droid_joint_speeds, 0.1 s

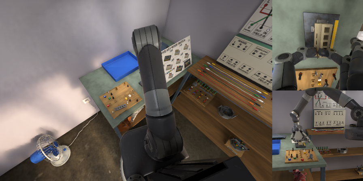R joints 3 47 -16 92 -4 56 122, 615 -158 53, -12 -4 -99, -93 -36 12, 2, tips 0 -15 157, 30 100 175, 0 11 159, -30 100 175. Torso joints 770. Camera 21 134 830, 54 -18 -82, -31 -95 0

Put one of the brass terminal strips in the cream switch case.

[0.00, 0.00, 0.00, 0.00, 0.00, 0.00, 0.00, 0.96, 0.000, 0.000, 0.000, 0.000, 0.073, -0.042, 0.000, 0.010, 0.007, 0.000, 0.074, -0.042, 0.000]
